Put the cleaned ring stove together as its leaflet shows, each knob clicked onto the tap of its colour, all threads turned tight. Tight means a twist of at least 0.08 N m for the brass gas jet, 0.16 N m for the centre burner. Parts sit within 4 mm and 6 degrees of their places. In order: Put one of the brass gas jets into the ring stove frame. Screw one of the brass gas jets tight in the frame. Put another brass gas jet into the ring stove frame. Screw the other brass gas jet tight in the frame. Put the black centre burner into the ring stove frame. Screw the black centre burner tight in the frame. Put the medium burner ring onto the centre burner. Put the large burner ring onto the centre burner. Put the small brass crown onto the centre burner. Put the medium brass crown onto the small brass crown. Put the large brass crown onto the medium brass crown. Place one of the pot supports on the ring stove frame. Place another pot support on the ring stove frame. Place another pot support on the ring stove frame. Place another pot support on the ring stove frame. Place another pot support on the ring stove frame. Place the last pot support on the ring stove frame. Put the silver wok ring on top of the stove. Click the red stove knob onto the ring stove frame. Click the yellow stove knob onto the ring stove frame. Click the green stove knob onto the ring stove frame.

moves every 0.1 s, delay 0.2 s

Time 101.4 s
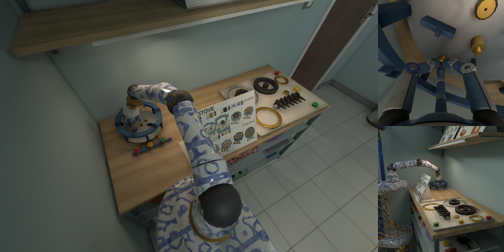C552 R410685405460592502511506401007t500488647i509505645m490506646e493598354

R498502500477552501500i503501502
R498503500477552500500
R499503499477552500500
R499503499477552500500i501502501
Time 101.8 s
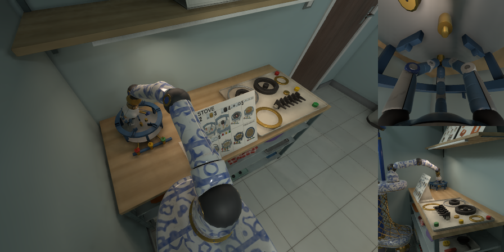C552 R410684405459591502442476422008t500488646i511505647m490506646e490596352

R499502499477553501500
R498501499477552501500t500501500
R498502500477552501500
R499501500477552501500t500502499i499500500
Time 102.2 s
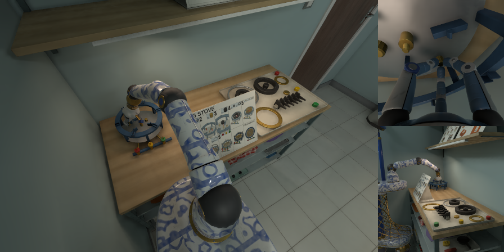C552 R410685405460591502409460492010t500486647i512507647m489506646e487593350

R499502499477551500500i499499499
R499502499477551500500t500503498
R499503499477552500500m498497501
R499503499478552501500t500504498m497496501
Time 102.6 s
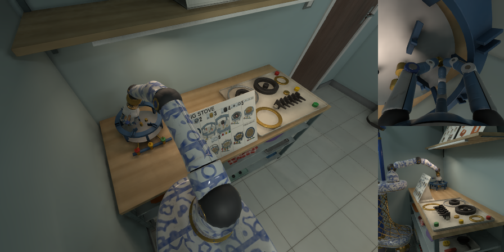C552 R410685405460591501432469566010t500486647i511506647m492509646e483592348

R499503499477552501500
R499503499477551501500t500504499m496495502
R499504499477551500500t500504499m495495502
R499503499477551500500m495494502
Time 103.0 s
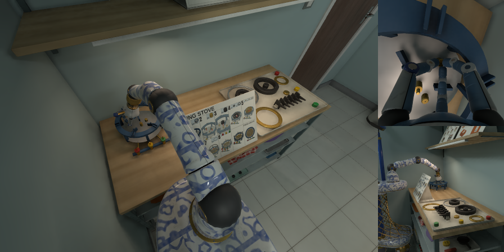C552 R410685405459591502496496600008t500488646i511506646m492509646e480591346

R499503500477552501500m497495501
R499502500478552501500m499496499
R500502500478552500500t500499501m501498499
R500503500477552500500t500498501i499502501m502498499
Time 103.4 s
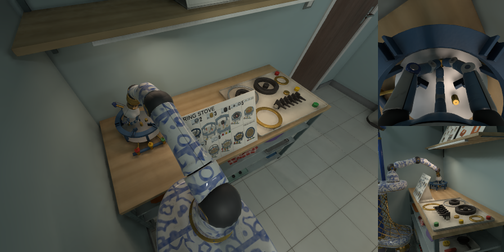C552 R410685405459591501563527573008t500491645i512504646m485504648e476591343

R500503500478552501500i498503501m503499498
R500503500478552501500t500498500i498505501m504499498
R499503499477552500500m506499497
R499504499477551500500t500499500i499507502m507499497
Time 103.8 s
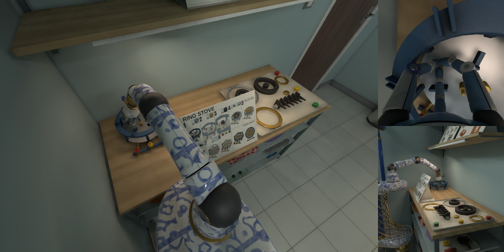C552 R410685405459591502591541501010t500489646i511502645m484505648e473591341

R499503499477551501500i498507502m508499497
R499501500479549501500i497504500m507498497
R500501501487531500500m507497497
R500502501495513500500t500499501i496500499m507496497
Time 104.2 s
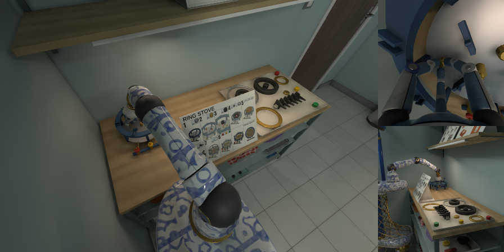C552 R410686404459591501565530430012t500488646i513509648m487508648e470593339

R500502501i496499498m507495496
Ri496497497m507495496
hold
Ri496496497m507495496
R501501501i496495498
R502498501i496495498m507495497
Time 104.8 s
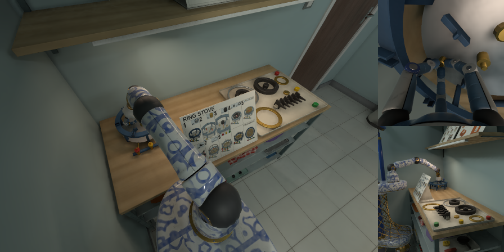C552 R410686404459591502557527422010t500488646i511510647m489507646e469592339

R503495501t500499501i496494498
R504492502m506498498
R504490502501496500500i497495498
R502494501509478499500t500501500i500499500m500501501
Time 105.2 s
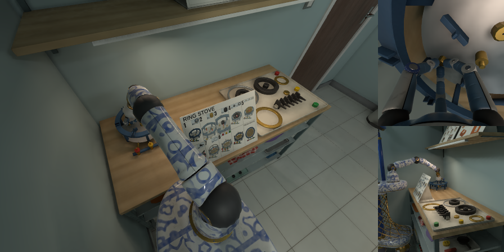C552 R411684404459591502557527422005t500487647i509505646m493503645e470590339

R500498500518458499500t500501499i502501501m496503502
R500500500523448499500i502502501
R500499500524445500500
R500500499523445499500
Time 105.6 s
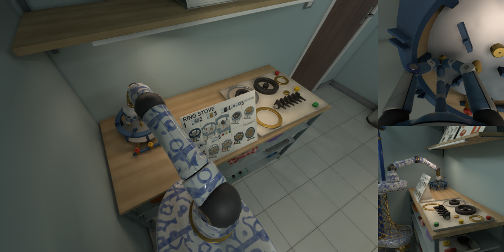C552 R411682405460592502586538465005t500488647i509505646m491505646e472589340

R500500499523445499500m499501500
R500500500524445500500
R500500500524445500500
R500500500523445499500
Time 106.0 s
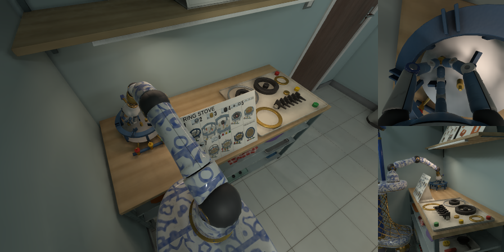C552 R411682405460591501580535549007t500488646i510506646m490506646e476589342

R500500499523445499500
R500500500524445500500
R500499500524445500500
R500500500524445499500
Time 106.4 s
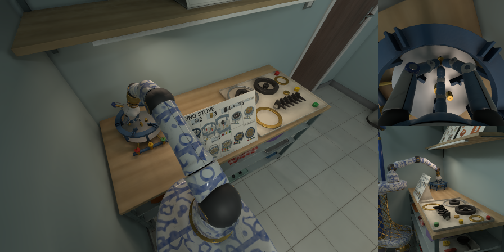C552 R411682405460591502519507598008t500488646i510506646m490506646e479589345

R500500499523445499500
R500500499523445500500
R500499500523445500500
R500499500524445500500
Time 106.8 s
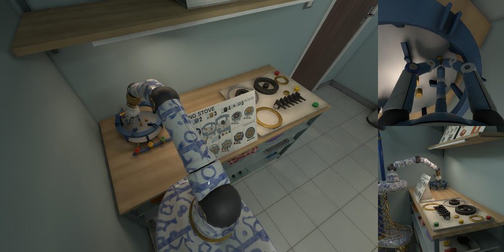C552 R411682405460592501445474579008t500488646i510506646m490506646e483590347

R500499500524445499500
R500500500524445499500
R499500499524445500500
R500500499523445500500
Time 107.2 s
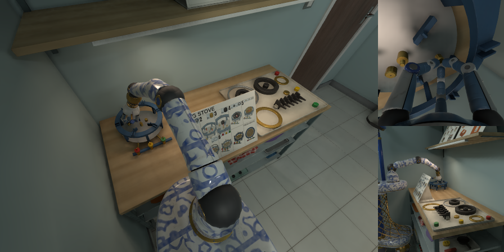C552 R411682405460592501408460505008t500488646i510506646m490506646e487591350

R500499500524445500500
R500500500524445500500
R500500499524445500500
R500499500524446499500
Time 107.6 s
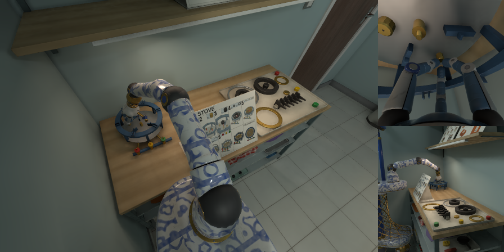C552 R411682405459591501437473428008t500488646i510506646m490506646e491594352

R499499500524446500500
R499500500524445500500
R500500500522449500500
R501500500515467500500
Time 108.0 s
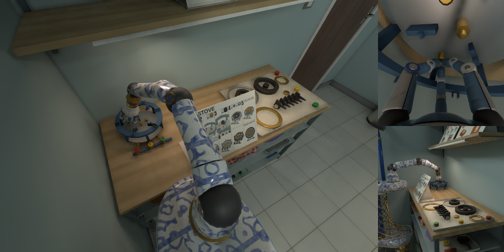C552 R411682405460591501508505400008t500488646i510506646m490506646e494597354

R500500500506487500500
hold
hold
hold
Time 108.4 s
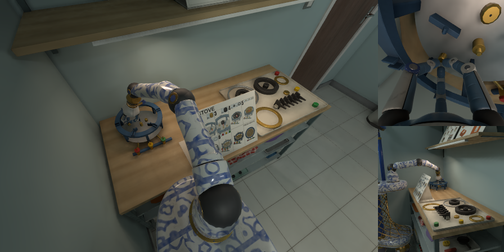C552 R411682405460592501537517409008t500488646i510506646m490506646e495598354

R499503499
R498507499
R497508500
R497507500499503500500
R497506500491520501500
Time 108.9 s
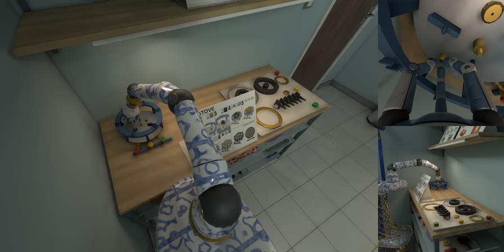C552 R411684405460592501536517408008t500488646i510506646m490506646e494599354

R497504499483539501500
R498502499478550500500i502501502
R498502500477552500500
R498503500477552501500i502502502
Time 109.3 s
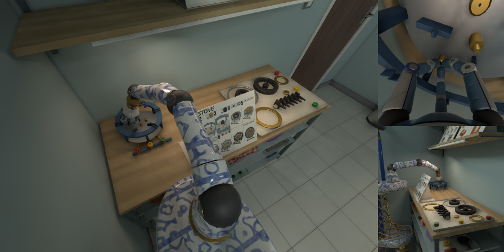C552 R410685405460591501502502400007t500488646i509505645m490506646e492598353

R499503500477552501500i502502502
R499503499477552500500
R499503499477552500500t500498501
R499503499477552500500i500501501
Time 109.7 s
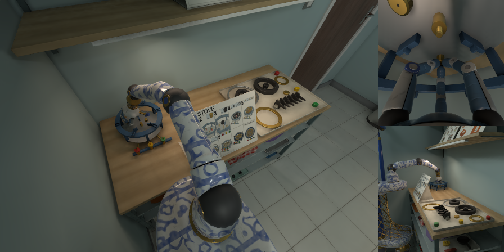C552 R410684405459591502435472429007t500489646i511506647m490506646e489595352

R499503499477552501500t500497502i499500500
R499502499477551501500t500497502
R499502498477552501500t500497502i499499499
R498502499477552501500
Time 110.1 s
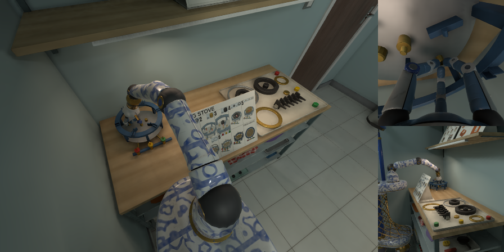C552 R410685405460591502409459501009t500488646i511507648m490506646e486593350

R499501499477551500500
R499502500477551500500t500502500
R499502500477552501500t500503499m499497501
R500503499477552501500
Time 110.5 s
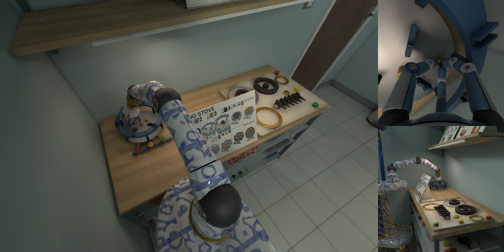C552 R410685405460592501438471573011t500485648i511506647m491509646e482592347

R500503499477552501500t500504498m497496502
R499503499477552500500t500505498m496496502
R499503499477552500500t500505498m495495502
R498502499477551501500t500504498m497495500
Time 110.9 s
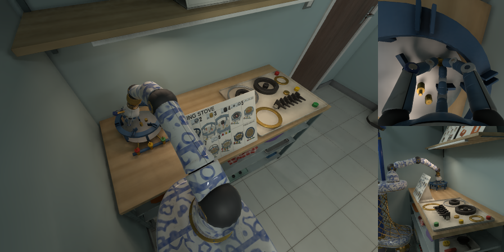C552 R410685405459591502506501600009t500486648i511506647m492508646e479591345

R499502500478551501500t500504498
R499503500478552500500
R499503500477552500500t500500499i499502500m502497498
R500503500477552501500t500498501i499503501m503497498
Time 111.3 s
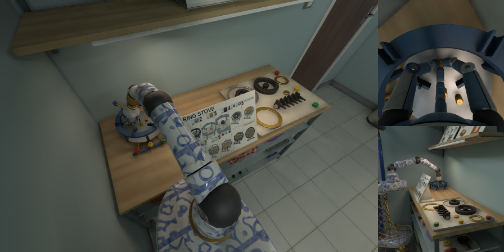C552 R410685405459591501569530566009t500490646i511504646m486505648e475592343

R500503499477552501500i499504501m505497497
R499503499478552500500i499506501
R499503499477551500500i500507502m506497497
R499503500477551501500i499507502m507497497
